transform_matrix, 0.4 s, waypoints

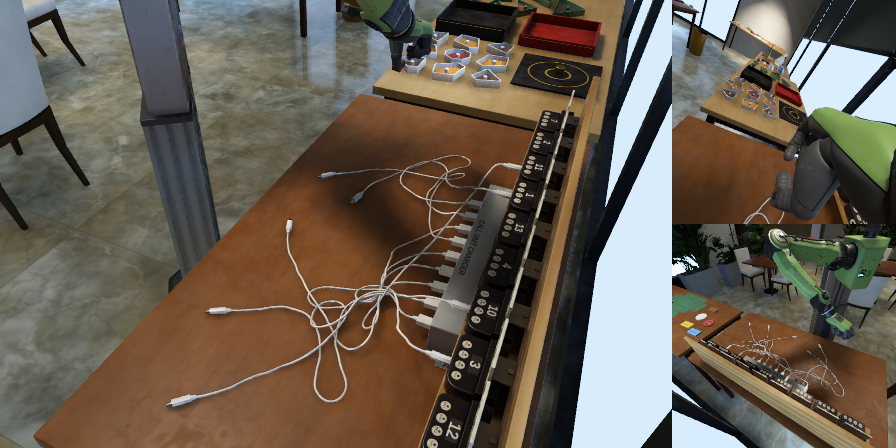R 398 -210 1068, 13 20 -97, 77 60 23, 7, tips 17 31 106, 18 63 108, 6 43 74, -10 40 66. Base. Camera 5 -1206 1536, 18 74 -65, 97 -23 1
matrix: -0.627 0.768 0.128 0.398 0.775 0.598 0.203 -0.210 0.079 0.227 -0.971 1.068; gripper: 0.007; thumb: 0.017 0.031 0.106; index: 0.018 0.063 0.108; middle: 0.006 0.043 0.074; ring: -0.010 0.040 0.066
base: 0.000 0.000 0.000

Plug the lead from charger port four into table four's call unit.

matrix: -0.889 0.458 -0.022 0.364 0.452 0.882 0.133 -0.181 0.080 0.108 -0.991 1.092; index: 0.018 0.062 0.108
base: 0.000 0.000 0.001
